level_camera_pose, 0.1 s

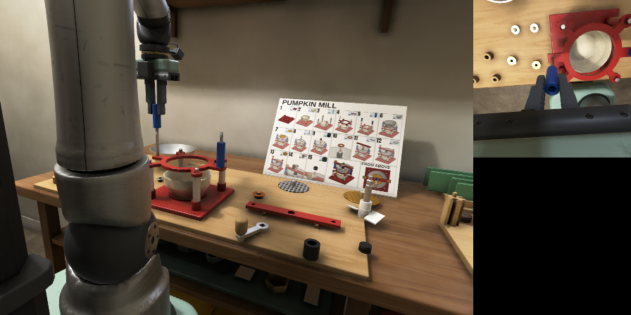R -201 71 694, 0 100 0, 92 0 -38, 19. Base. Camera 1117, 1 26 97, 100 -5 0
R450518423500600500592500462019 B500500500

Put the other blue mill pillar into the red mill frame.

R450518423500600500592500462000
